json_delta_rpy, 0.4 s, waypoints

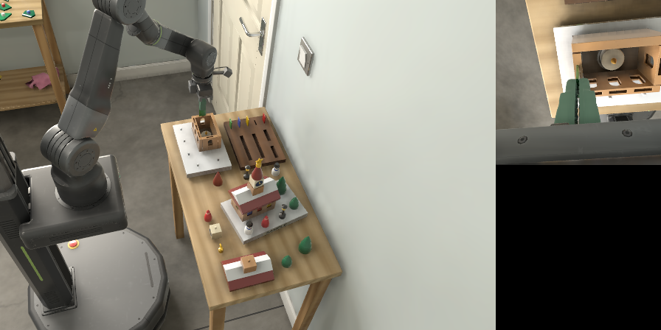R 495 236 131, 0 0 -100, 0 -100 0, 2. Base. Camera 210 -938 1273, 24 59 -77, 95 -30 7

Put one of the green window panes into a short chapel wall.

{"arm": {"position": {"x": 0.1, "y": 0.2, "z": -5.2}, "rotation": {"roll": 0.0, "pitch": -0.1, "yaw": 0.0}, "grip": 0.03}}
